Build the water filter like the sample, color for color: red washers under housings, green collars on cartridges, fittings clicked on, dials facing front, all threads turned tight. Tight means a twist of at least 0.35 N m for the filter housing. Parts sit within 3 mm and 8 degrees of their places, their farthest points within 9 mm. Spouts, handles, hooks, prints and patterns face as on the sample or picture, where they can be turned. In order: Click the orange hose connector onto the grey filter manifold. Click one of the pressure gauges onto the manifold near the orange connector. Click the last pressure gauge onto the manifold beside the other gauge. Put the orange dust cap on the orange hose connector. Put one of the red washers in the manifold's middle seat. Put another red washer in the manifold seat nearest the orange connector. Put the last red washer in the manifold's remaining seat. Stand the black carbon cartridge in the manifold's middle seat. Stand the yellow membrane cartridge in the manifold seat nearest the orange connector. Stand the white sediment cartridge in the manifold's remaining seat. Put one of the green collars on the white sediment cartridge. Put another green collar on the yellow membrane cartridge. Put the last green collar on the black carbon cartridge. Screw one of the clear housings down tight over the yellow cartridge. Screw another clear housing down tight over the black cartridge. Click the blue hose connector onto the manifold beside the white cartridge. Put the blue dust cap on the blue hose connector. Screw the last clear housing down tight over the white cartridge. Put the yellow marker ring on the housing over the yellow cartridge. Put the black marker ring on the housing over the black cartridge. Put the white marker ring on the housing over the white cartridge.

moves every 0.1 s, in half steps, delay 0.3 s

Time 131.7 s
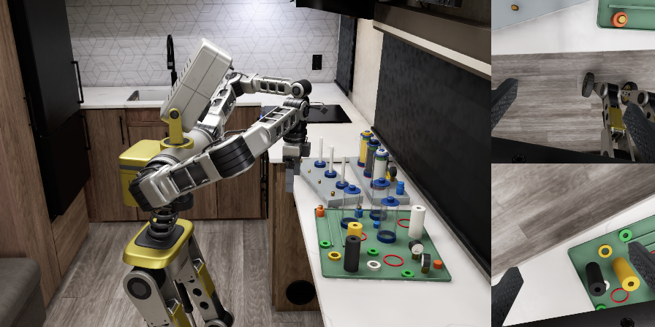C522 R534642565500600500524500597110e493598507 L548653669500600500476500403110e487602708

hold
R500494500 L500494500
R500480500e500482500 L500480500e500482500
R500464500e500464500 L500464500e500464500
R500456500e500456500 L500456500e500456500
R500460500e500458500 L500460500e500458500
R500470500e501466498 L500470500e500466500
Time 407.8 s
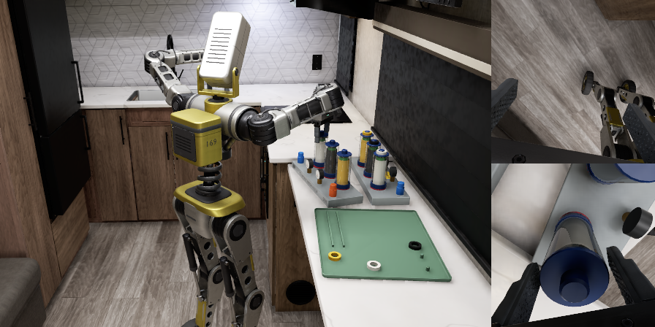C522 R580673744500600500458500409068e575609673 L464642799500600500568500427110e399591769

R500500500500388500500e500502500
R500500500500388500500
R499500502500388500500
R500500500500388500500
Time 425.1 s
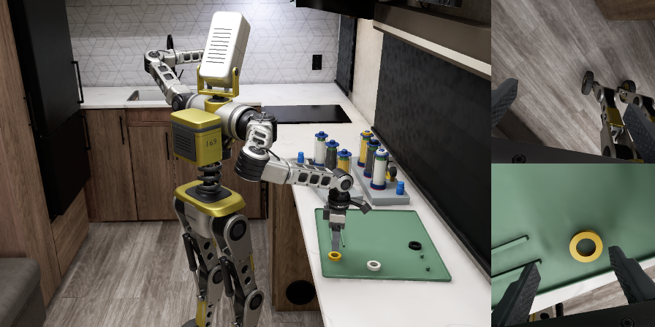C522 R569702576499600500478500402072e504622559 L464642799500600500568500427110e399591769

hold
hold
R501508502500500500478
R501520502e515490498
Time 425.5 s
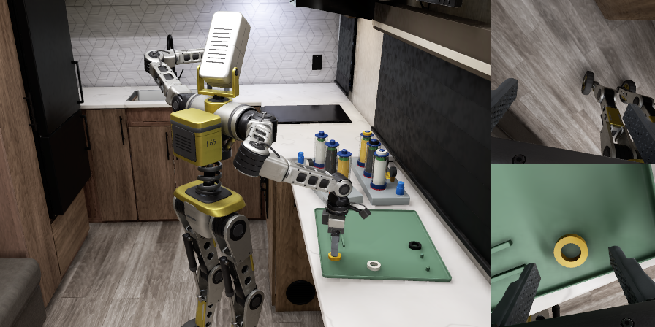C522 R569703574500600500478500403072e504620559 L464642799500600500568500427110e399591769

R501532502e521486498
R499536502e530482498
R500530500e523488499
R500520500e519488499
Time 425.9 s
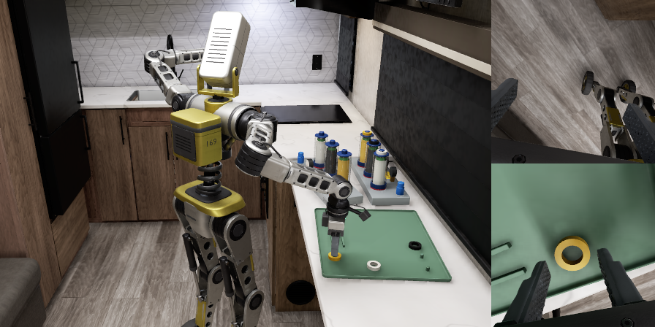C522 R569707574500600500478500402050e507619559 L464642799500600500569500427110e399591769

Re508496500
hold
hold
hold
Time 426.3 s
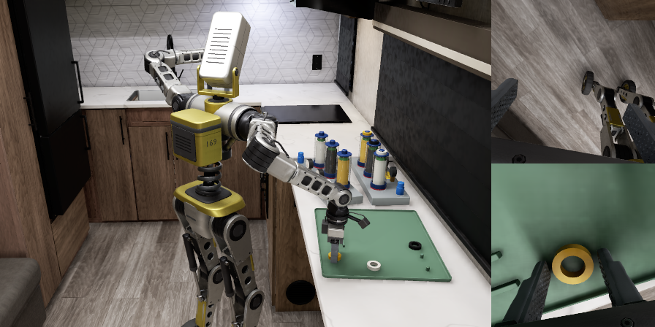C522 R569712574500600500478500402050e511617559 L464642799500600500569500427110e399591769

R500502500500500500481
hold
R500500500
hold
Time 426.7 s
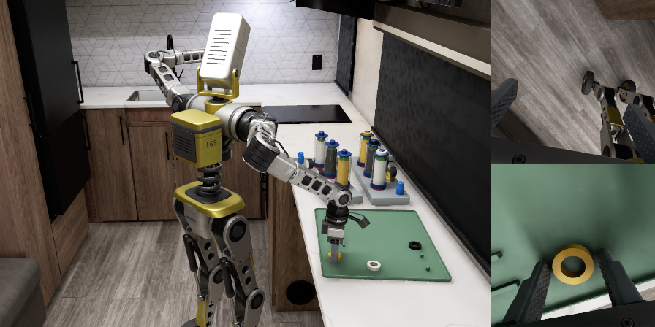C522 R569712574500600500478500403045e510617559 L464642799500600500568500427110e399591769

R500496500
R501484502e504476501
R503468511500498500490e512460503
R507452533500490500500
R514442558500482500500
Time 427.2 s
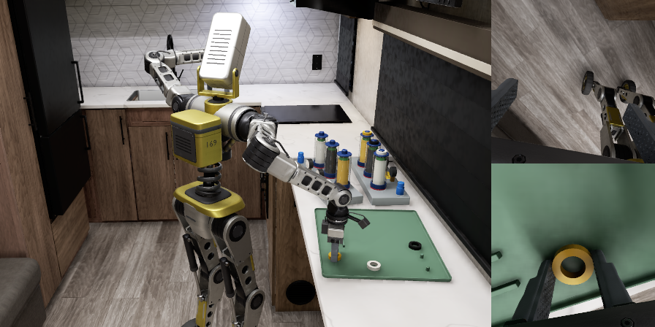C522 R569711574500600500478500403039e511615559 L464642799500600500568500427110e399591769

R516442578500476500500
R521450592500474500500
R521456598500472500500e548504502
R521458598500470500500e554514501
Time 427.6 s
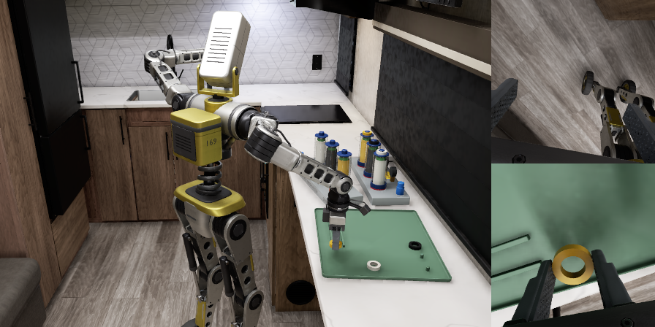C522 R571700583500600500487500401039e514608560 L464642799500600500569500427110e399590769

R521458598500470500500
R523458599502472501500
R523458597502472501500
R521458596500472500500
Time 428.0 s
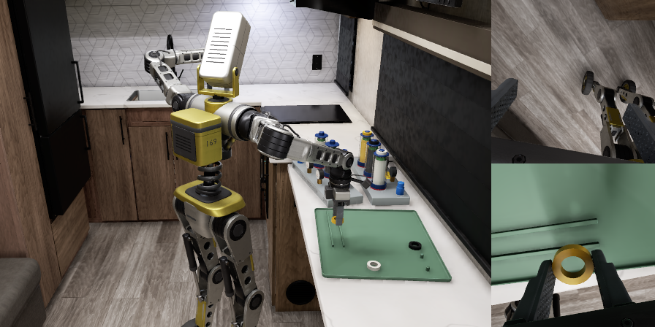C522 R575690604500600499508499400039e526610561 L464642799500600500568500427110e399591769

R521458598500470500500
R521458598500470500500
R523458597500472500500
R523458597502472501500
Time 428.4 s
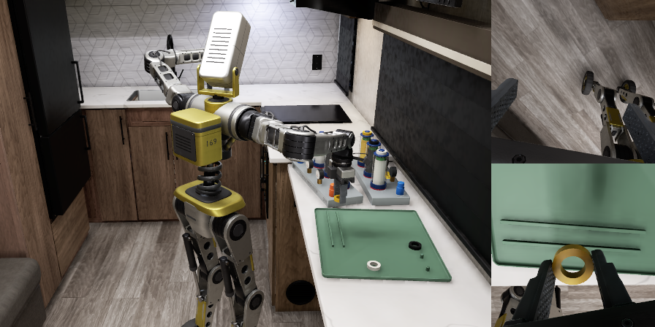C522 R580681625500600499529499404039e545614566 L464642799500600500568500427110e399591769

R521458598502472501500
R521458598500472500500
R521458598501470498500
R523460599501470498500e570512596
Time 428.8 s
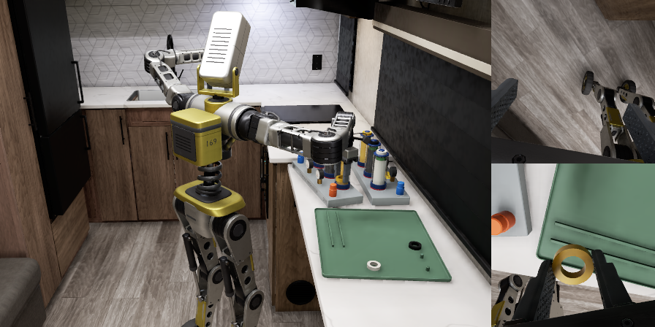C522 R585672646500600500549500413039e565621580 L464642799500600500568500427110e399591769

R523462599500470500500e561502604
R521468598500470500500e549496600
R519484591500474500500e536500590
R516498578501478498500e524502574
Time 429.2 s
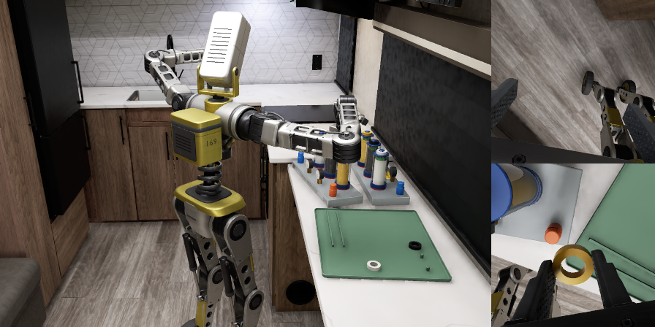C522 R589663667500600500567500426039e581625601 L464642799500600500568500427110e399590769

R511506553502484499500e513508554
R507508531502490499500e506508529
R504506514e502504513
Re501500504
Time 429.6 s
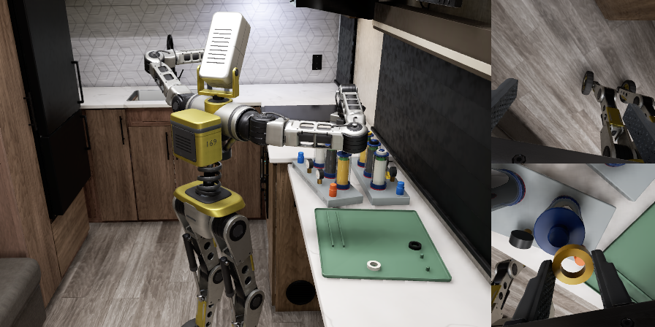C522 R593660685500600499580499439039e587625618 L464642799500600500568500427110e399591769

hold
hold
R502506501500498500500
R504514501
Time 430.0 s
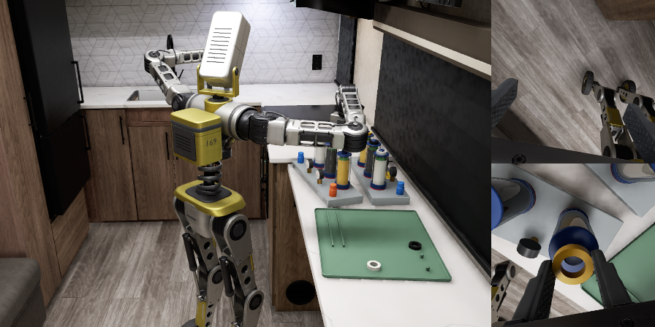C522 R594661688501600500581500442039e587626619 L464642799500600500569500427110e399591769

R502520501
R500522500
R501520498
R501516498
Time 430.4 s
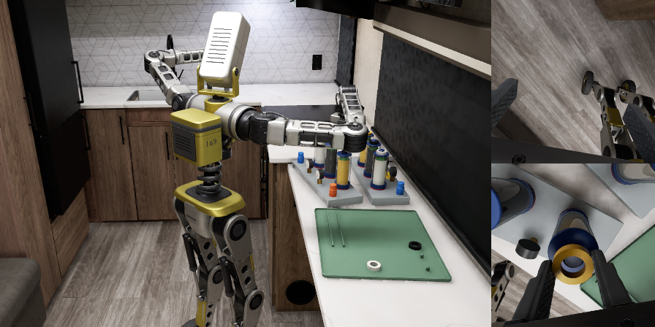C522 R594663688501600500582500442039e587627619 L464642799500600500568500427110e399591769

R500510500
hold
hold
R500502500500500500511
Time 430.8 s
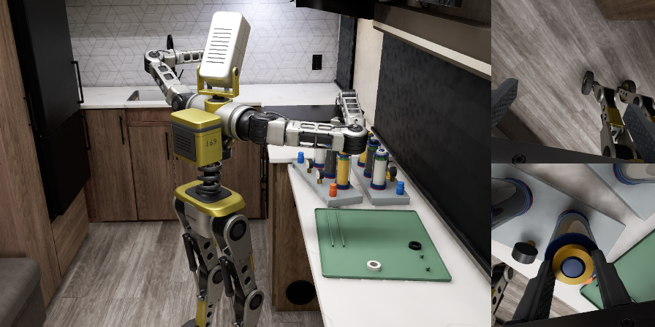C522 R594667688501600500582500442039e587628618 L464642799500600500568500427110e399591769

hold
R500500500
hold
R501490498
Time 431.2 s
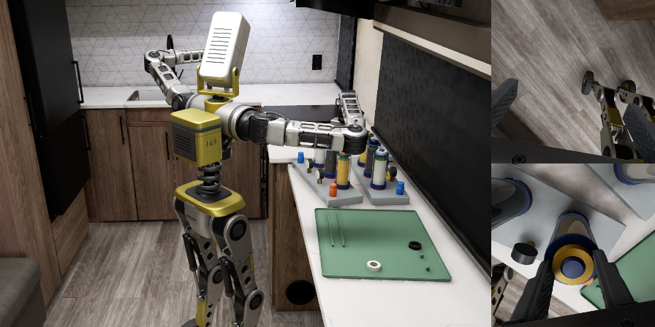C522 R594667688501600500582500442050e587628618 L464642799500600500568500427110e399591769

R502474494500502500500
R511464478500508500500
R520462454500516500500
R529476429499524502500
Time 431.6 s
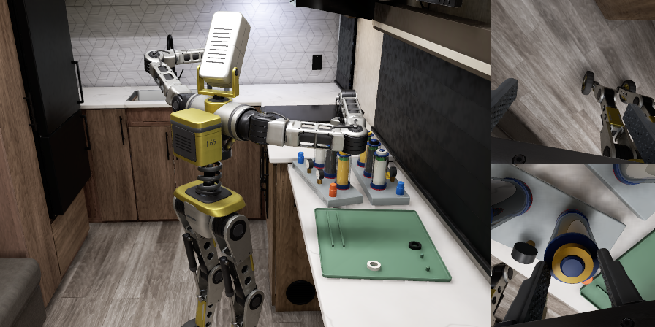C522 R594665688501600500581500442050e587627618 L464642799500600500568500427110e399591769

R539496409500530500500
R544518402500534500500
R541536404500534500500
R541546406500532500500
